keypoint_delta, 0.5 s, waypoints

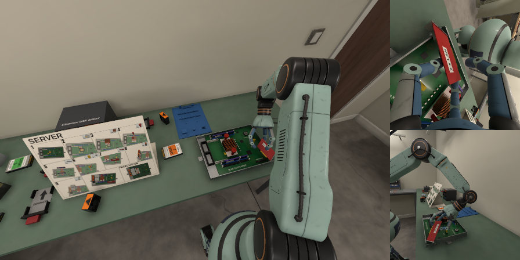R 324 608 373, -4 67 -74, -61 -60 -51, 46, tips 0 -31 146, 27 15 147, -27 15 147. Base. Camera 695, 0 79 61, 100 0 0

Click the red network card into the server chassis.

R505505503487488491511511511t500510500i491495500m510495500 B500500500
